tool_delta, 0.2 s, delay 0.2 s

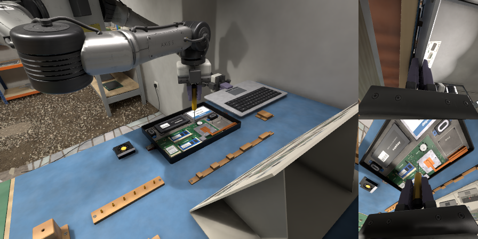R 30 261 548, 0 100 0, 100 0 4, 16. L 219 394 877, 55 0 -83, 0 -100 0, 5. Base. Camera 406, -4 54 84, 100 7 0

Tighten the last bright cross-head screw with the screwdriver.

R499498500500500387484 L500500500500500500495 B500500500
